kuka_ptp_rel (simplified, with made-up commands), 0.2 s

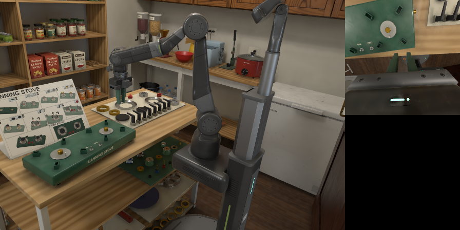R joints -37 21 87 0 72 34, 445 212 233, 0 0 -100, 5 -100 0, 20. Torso joints 505. Base. Camera -493 1019 732, 55 -72 -42, -78 -63 7

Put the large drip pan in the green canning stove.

PTP_REL {A1 5.79, A2 3.47, A3 -2.12, A4 0.42, A5 -1.15, A6 -6.43}
